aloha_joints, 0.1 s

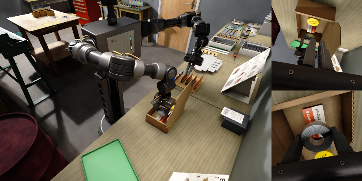R joints 99 2 -114 83 -68 12 72, 542 -39 88, 0 0 -100, -99 -16 0, 57. L joints 105 56 -101 111 -50 23 75, 517 223 230, 10 -62 -78, 99 16 -1, 7. Torso joints 774. Base. Camera 862 -543 776, -55 50 -66, 68 73 -1
[1.835, 0.970, -1.770, 1.935, -0.879, 0.400, 1.304, 0.07, 1.735, 0.034, -1.981, 1.448, -1.183, 0.209, 1.263, 0.52, 0.774, 0.000, 0.000, 0.000]

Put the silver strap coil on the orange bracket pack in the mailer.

[1.794, 0.885, -1.737, 1.805, -0.738, 0.467, 1.335, 0.26, 1.677, 0.027, -2.009, 1.419, -1.150, 0.164, 1.245, 0.48, 0.775, 0.000, 0.000, 0.000]
